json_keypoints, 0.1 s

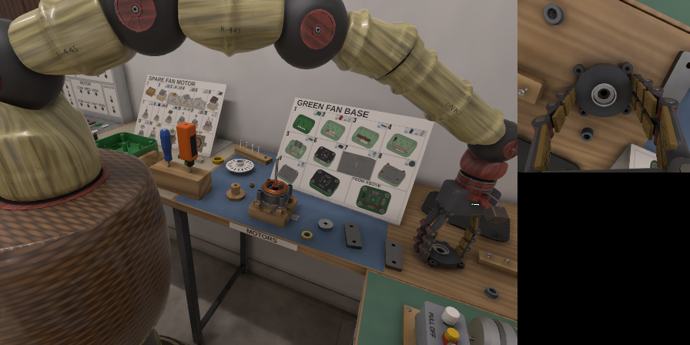R 354 -751 26, 0 1 -100, -30 95 1, 78. Base. Camera -242 -489 484, 83 28 -48, 33 -94 3
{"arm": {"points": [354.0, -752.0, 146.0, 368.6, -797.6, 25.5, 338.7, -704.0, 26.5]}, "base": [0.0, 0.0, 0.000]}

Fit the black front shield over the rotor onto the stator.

{"arm": {"points": [354.1, -742.1, 187.4, 367.5, -784.2, 67.3, 341.9, -699.3, 67.5]}}
